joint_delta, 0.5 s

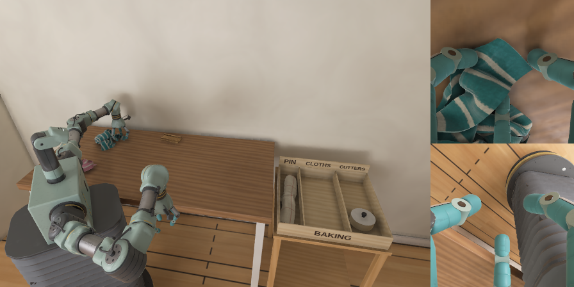R joints 125 60 -96 120 -108 128 38, 365 -289 1041, -1 0 -100, -94 35 1, 49, tips 0 -32 146, 28 16 147, -28 16 146. L joints 114 86 -114 58 -124 111 -99, 324 739 867, 0 0 -100, 82 -57 0, 57, tips 0 37 147, 32 -18 147, -32 -18 147. Torso joints 266. Base. Camera 272 -1027 1880, 33 76 -55, 91 -41 -2

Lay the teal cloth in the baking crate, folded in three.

R500499500500500500501500t500500500i500500500m500500500 L497502500501504495502490t500495500i495502500m505503500 B500500500
